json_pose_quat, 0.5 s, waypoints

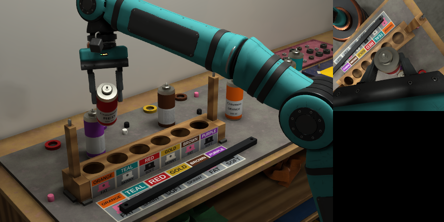R 758 54 228, -18 19 -96, 71 70 0, 51. Base. Camera 29 897 738, 49 -75 -44, -84 -55 -1
{"arm": {"position": [0.758, 0.054, 0.228], "rotation": [0.122, -0.383, -0.914, -0.052], "gripper": 0.051}, "base": [0.000, 0.000, 0.000]}

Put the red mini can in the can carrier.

{"arm": {"position": [0.722, 0.009, 0.222], "rotation": [0.217, -0.515, -0.818, -0.134], "gripper": 0.041}}
